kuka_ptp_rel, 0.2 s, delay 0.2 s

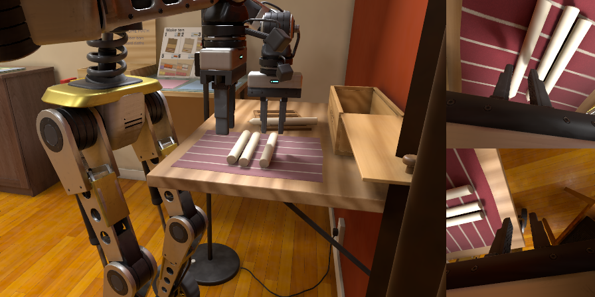R joints 57 36 -68 112 -114 100 -128, 384 -125 121, 0 0 -100, 28 -96 0, 28. L joints 53 30 -76 105 58 -92 2, 380 88 57, 0 0 -100, -93 -36 0, 26. Torso joints 445. Base. Camera 645 -569 271, -48 80 -35, 86 51 -1

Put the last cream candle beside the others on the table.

L: PTP_REL {A1 -1.57, A2 2.71, A3 1.73, A4 2.06, A5 -0.30, A6 -0.26, A7 6.49}
